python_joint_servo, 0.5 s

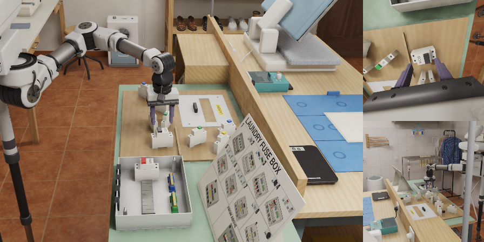R joints -62 104 89 109 77 86 37, 709 53 121, 1 0 -100, -99 -11 -1, 55. Torso joints 651. Base. Camera 618 -1263 881, 11 86 -50, 99 -10 4
arm.servo_j([-1.079, 1.815, 1.556, 1.903, 1.342, 1.502, 0.639])
arm.gripper.move(0.055)
torso.move(0.651)
base.move(0.000, 0.000, 0.000)

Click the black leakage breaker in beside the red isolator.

arm.servo_j([-1.075, 1.795, 1.586, 1.912, 1.373, 1.479, 0.629])
